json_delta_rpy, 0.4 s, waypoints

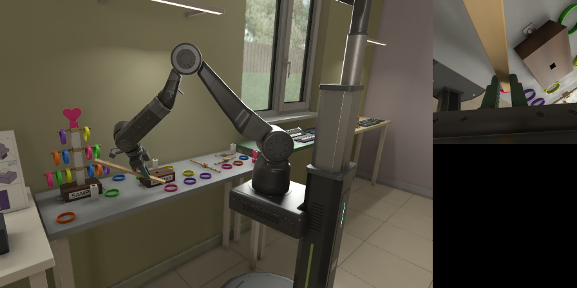R 508 262 86, 3 -43 -90, 76 -58 30, 15. Base. Camera -394 854 522, 63 -73 -27, -75 -66 3

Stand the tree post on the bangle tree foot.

{"arm": {"position": {"x": 12.0, "y": -31.5, "z": 30.4}, "rotation": {"roll": 14.2, "pitch": -16.5, "yaw": -15.5}, "grip": 0.00}}
